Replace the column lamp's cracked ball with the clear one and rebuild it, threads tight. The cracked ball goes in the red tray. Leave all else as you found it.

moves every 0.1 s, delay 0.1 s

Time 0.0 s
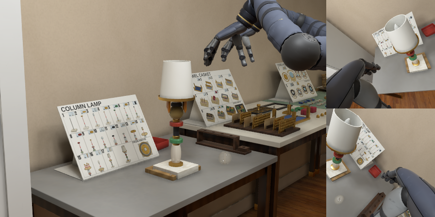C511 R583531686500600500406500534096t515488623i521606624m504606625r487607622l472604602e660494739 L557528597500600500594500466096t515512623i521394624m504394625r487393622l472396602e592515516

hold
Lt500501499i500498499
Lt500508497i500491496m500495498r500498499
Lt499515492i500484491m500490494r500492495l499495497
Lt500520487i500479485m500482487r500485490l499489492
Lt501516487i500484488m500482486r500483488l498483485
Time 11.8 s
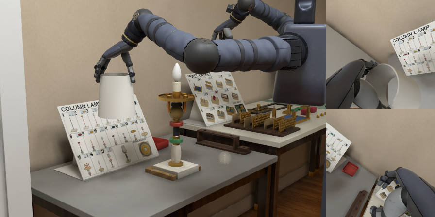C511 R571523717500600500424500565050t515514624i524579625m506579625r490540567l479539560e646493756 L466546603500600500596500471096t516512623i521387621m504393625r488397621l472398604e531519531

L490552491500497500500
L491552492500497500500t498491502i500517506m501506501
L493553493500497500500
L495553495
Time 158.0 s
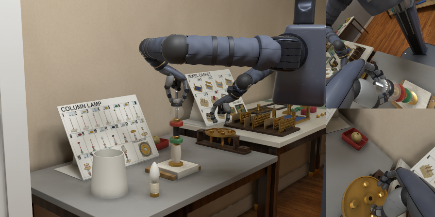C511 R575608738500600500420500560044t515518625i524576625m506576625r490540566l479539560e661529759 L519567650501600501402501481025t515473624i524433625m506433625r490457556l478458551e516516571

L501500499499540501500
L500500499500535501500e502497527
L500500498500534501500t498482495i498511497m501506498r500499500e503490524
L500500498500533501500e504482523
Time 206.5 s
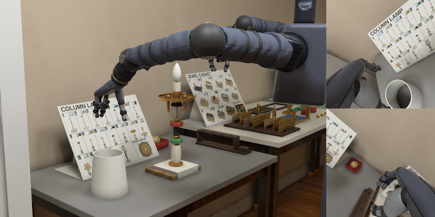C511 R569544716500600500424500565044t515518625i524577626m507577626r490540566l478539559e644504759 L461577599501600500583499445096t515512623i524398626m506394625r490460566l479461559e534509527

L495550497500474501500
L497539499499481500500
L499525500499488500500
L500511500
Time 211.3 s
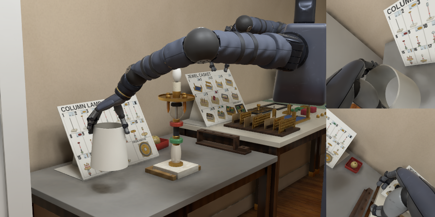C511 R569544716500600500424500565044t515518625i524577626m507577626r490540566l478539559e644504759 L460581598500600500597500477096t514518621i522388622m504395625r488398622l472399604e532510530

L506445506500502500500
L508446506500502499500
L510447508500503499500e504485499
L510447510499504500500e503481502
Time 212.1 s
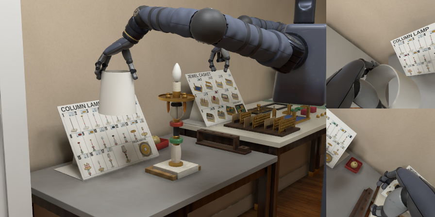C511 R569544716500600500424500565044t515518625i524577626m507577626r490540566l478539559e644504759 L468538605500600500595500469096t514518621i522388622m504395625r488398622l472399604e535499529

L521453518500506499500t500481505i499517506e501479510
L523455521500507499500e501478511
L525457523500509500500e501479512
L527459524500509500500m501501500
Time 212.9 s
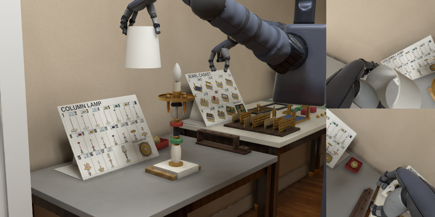C511 R569544716500600500424500565044t515518625i524577626m507577626r490540566l478539559e644504759 L489502623500600500585500447096t514518621i522389622m504396625r488398622l472399604e535483539

L537476533500512499500e502480518
L538479533501513499500e501483519
L539483534501513500500e501485520
L536491532500512500500e500488519
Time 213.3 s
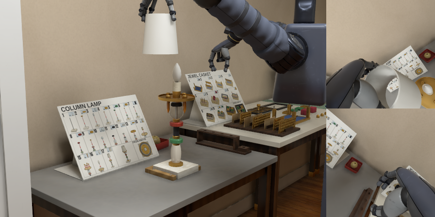C511 R569544716500600500424500565044t515518625i524577626m507577626r490540566l478539559e644504759 L507491639500600500572500431096t514518621i522389622m504396625r488398622l472399604e536473549

L531506527500510500500e498495514
L522525519500507500500e495504505
L511540510501504500500e493512496
L503550503t501481505i498517505m500502500e491517492
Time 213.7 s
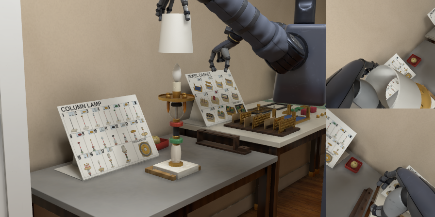C511 R569544717500600500424500565044t515518625i524577626m507577626r490540566l478539559e644504759 L518494649499600499563500423096t514518621i522389622m504396625r488398622l472399604e535472553

L500555499e491520491
L500554499e491520492
L500550500e492517495
L500542501e494514497
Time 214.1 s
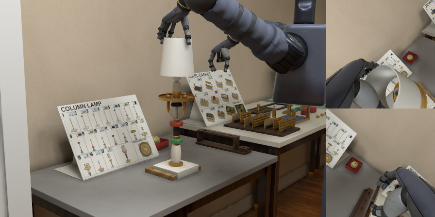C511 R569544716500600500424500565044t515518625i524577626m507577626r490540566l478539559e644504759 L519516649500600500562500422096t515518621i522388622m504396625r488398622l472399604e531480550

L501532500
L500520499
L500509499
hold
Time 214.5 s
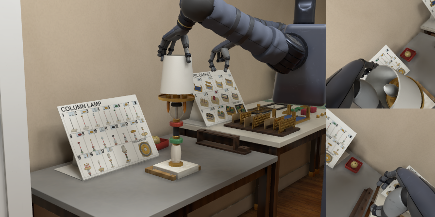C511 R569544716500600500424500565044t515518625i524577626m507577626r490540566l478539559e644504759 L519530649500600500562500422096t515518621i521388622m504396625r488398622l472399604e529485549

hold
L499501502
L498503502t500483505i499518506
L499504501
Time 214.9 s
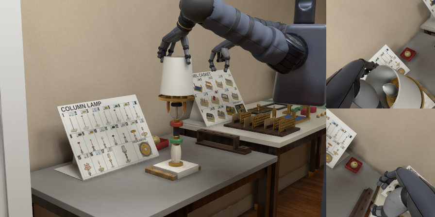C511 R569544716500600500424500565044t515518625i524577626m507577626r490540566l478539559e644504759 L519531649500600500562500422096t515518621i521388622m504396625r488398622l472399604e529485549

L500504500
L500505500
L500506500
L500506500
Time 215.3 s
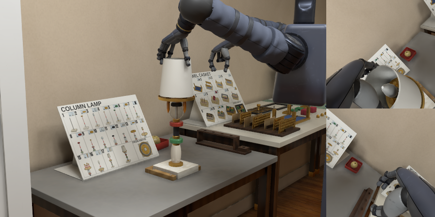C511 R569544716500600500424500565044t515518625i524577626m507577626r490540566l478539559e644504759 L518533650500600500562500422096t515519620i522390623m504396625r488398622l472399604e528486549

L500505500
hold
hold
L501500500
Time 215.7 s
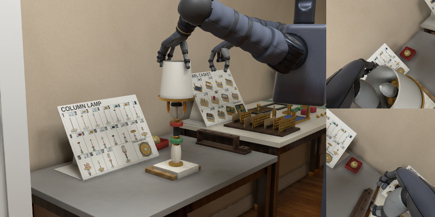C511 R569544716500600500424500565044t515518625i524577626m507577626r490540566l478539559e644504759 L518535650500600500562500422096t514519620i522390623m504396625r488398622l472399604e528487549

hold
Lt500486504i499512504m500501500l501501501
Lt500495502i500504502m500501500l500500501
Lt500501499i500499500m500499500r500499500l500499499
Lt500503498i500499499m500498500r500497500l499496498
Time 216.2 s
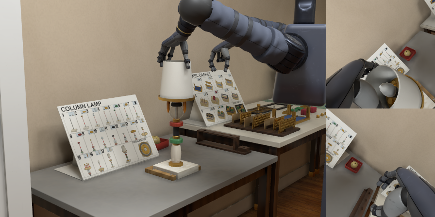C511 R569544716500600500424500565044t515518625i524577626m507577626r490540566l478539559e644504759 L518535650500600500562500422096t514521619i522389622m504396625r488397622l472400605e528487549

Lt500502498i500497498m500496499r500496500l499494497
Lt500504498i500495497m500495499r500496499l500495497
Lt500505497i500490493m500489494r500489494l501493495
Lt498501498i499489491r500489494
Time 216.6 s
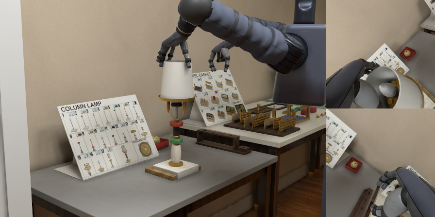C511 R569544716500600500424500565044t515518625i524577626m507577626r490540566l478539559e644504759 L518535650500600500562500422096t515526617i522385620m504389623r488390620l472395602e528487549

Lt500499500i499496496l500494496
Lt501498501i500501501r500497498
L500498500t502502498i500498499m500495496r500494496l499492494
L500490500t500504497i500498498
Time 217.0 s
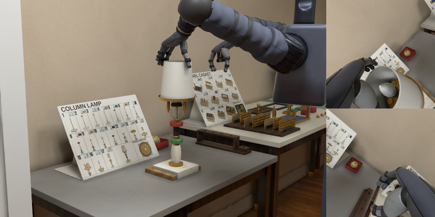C511 R569544716500600500424500565044t515518625i524577626m507577626r490540566l478539559e644504759 L518535650500600500562500422096t515524617i521381617m504383619r487382615l472389598e528487549

L500480499l500495495
L500470497t500501499l499496496e506488498
L499465492e508488494
L496474477e510499481
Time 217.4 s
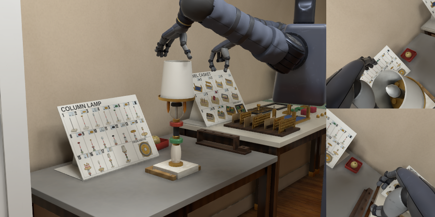C511 R569544716500600500424500565044t515518625i524577626m507577626r490540566l478539559e644504759 L518526649500600500562501422096t515528614i521379614m504378615r487377612l472385594e529484549

L492488462e512512467
L490497451e515520459
L489499446
L489500446
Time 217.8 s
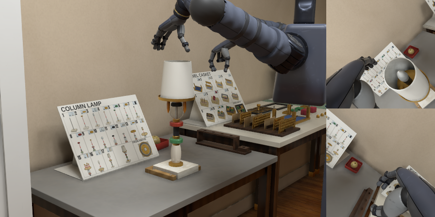C511 R569544716500600500424500565044t515518625i524577626m507577626r490540566l478539559e644504759 L515521633499600501562501422096t515528614i521379614m504378615r487377612l472384594e534488536

L490500447
L490500448
L490500450
L492500460
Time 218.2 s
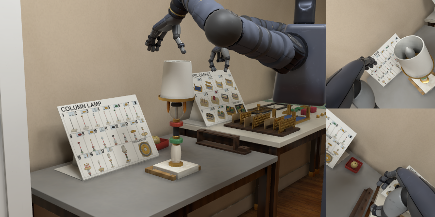C511 R569544716500600500424500565044t515518625i524577626m507577626r490540566l478539559e644504759 L510521610500600501562501422096t515528614i521379614m504378615r487377612l472384594e543501520

L495500473
L497500487
hold
hold
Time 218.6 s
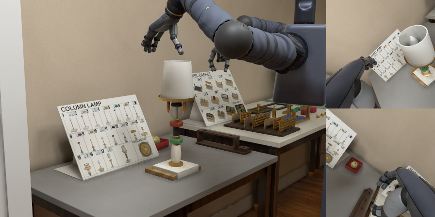C511 R569544716500600500424500565044t515518625i524577626m507577626r490540566l478539559e644504759 L508521600500600501562501422096t515528614i521379614m504378615r487377612l472384594e549508513

L500500500
hold
hold
hold
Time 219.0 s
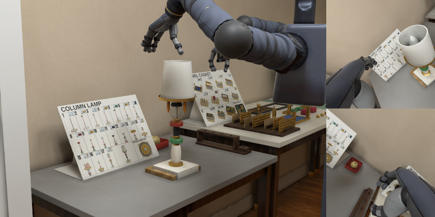C511 R569544716500600500424500565044t515518625i524577626m507577626r490540566l478539559e644504759 L508521600500600500562501422096t515528614i521379614m504378615r487377612l472384594e549507513

hold
hold
hold
hold
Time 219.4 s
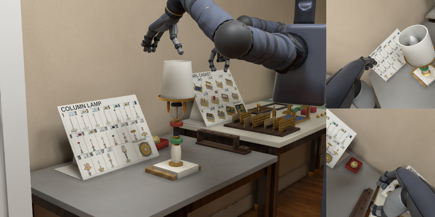C511 R569544716500600500424500565044t515518625i524577626m507577626r490540566l478539559e644504759 L508521600500600500562500422096t515528614i521379614m504378615r487377612l472384594e549507513

hold
hold
hold
hold
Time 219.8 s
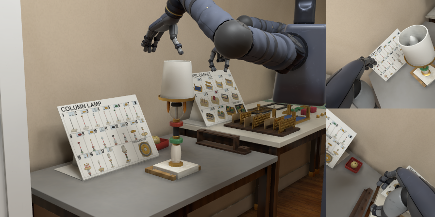C511 R569544716500600500424500565044t515518625i524577626m507577626r490540566l478539559e644504759 L508521600500600500562500422096t515528614i521379614m504378615r487377612l472384594e549507513

done
